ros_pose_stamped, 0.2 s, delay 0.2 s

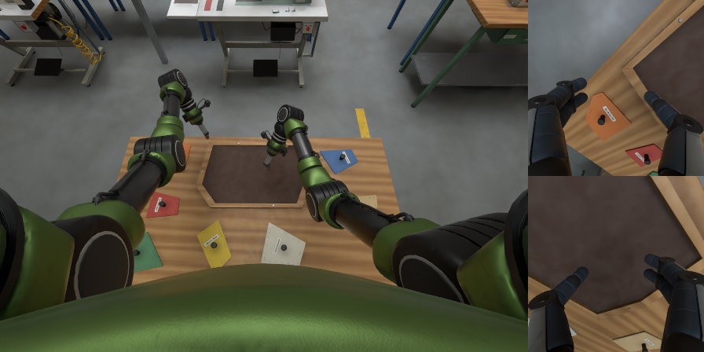R 546 -50 943, -1 -1 -100, 76 -66 0, 79, tips 0 -48 145, 12 47 147, -12 47 147. L 674 286 997, 12 4 -99, -76 -64 -12, 81, tips 0 50 146, 12 -48 147, -12 -48 147. Base. Head 0 66. Camera 97 0 1781, 40 0 -91, 0 -100 0
right_pose: {position: {x: 0.5458, y: -0.0498, z: 0.9433}, orientation: {x: 0.910, y: 0.415, z: -0.007, w: 0.001}}
right_gripper: {position: 0.0787}
right_thumb: {thumb_x: 0.0000, thumb_y: -0.0485, thumb_z: 0.1455}
right_index: {index_x: 0.0115, index_y: 0.0474, index_z: 0.1465}
right_middle: {middle_x: -0.0115, middle_y: 0.0474, middle_z: 0.1465}
left_pose: {position: {x: 0.6742, y: 0.2862, z: 0.9970}, orientation: {x: -0.904, y: 0.422, z: -0.046, w: 0.043}}
left_gripper: {position: 0.0808}
left_thumb: {thumb_x: 0.0000, thumb_y: 0.0496, thumb_z: 0.1459}
left_index: {index_x: 0.0115, index_y: -0.0483, index_z: 0.1469}
left_middle: {middle_x: -0.0115, middle_y: -0.0483, middle_z: 0.1469}
base: {forward: 0.0000, left: 0.0000, turn_left: 0.000}
head: {pan: 0.001, tilt: 1.151}

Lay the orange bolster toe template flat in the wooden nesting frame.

right_pose: {position: {x: 0.4902, y: -0.1750, z: 0.9398}, orientation: {x: 0.987, y: 0.160, z: -0.005, w: -0.005}}
right_gripper: {position: 0.0565}
right_thumb: {thumb_x: 0.0000, thumb_y: -0.0333, thumb_z: 0.1445}
right_index: {index_x: 0.0115, index_y: 0.0344, index_z: 0.1455}
right_middle: {middle_x: -0.0115, middle_y: 0.0344, middle_z: 0.1455}
left_pose: {position: {x: 0.6359, y: 0.3604, z: 0.9741}, orientation: {x: -0.998, y: 0.070, z: 0.004, w: 0.002}}
left_gripper: {position: 0.0584}
left_thumb: {thumb_x: 0.0000, thumb_y: 0.0409, thumb_z: 0.1459}
left_index: {index_x: 0.0115, index_y: -0.0398, index_z: 0.1469}
left_middle: {middle_x: -0.0115, middle_y: -0.0398, middle_z: 0.1469}
base: {forward: -0.0001, left: 0.0000, turn_left: 0.000}
head: {pan: 0.004, tilt: 1.152}
